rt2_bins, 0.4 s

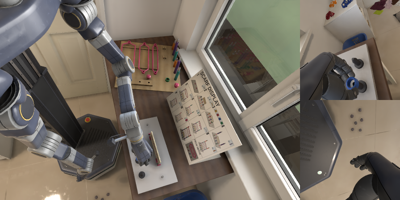R 66 -225 464, -81 12 -58, 50 -38 -78, 96, tips 15 -12 123, 21 106 124, 4 106 125, -13 107 122, -28 104 102. L 429 -147 821, -1 0 -100, -74 67 1, 22, tips 14 -27 124, 21 -63 125, 4 -64 125, -12 -59 122, -27 -61 109. Base. Camera 425 -333 1656, -1 53 -85, 97 22 12

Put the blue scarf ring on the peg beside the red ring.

0 128 128 128 128 128 128 0 128 128 128 128 128 128 128 128 128 128 128 128 128 128 128 129 127 110 128 128 128 237 128 128 128 128 128 128 128 128 128 128 128 128 128 128 128 128 128 128
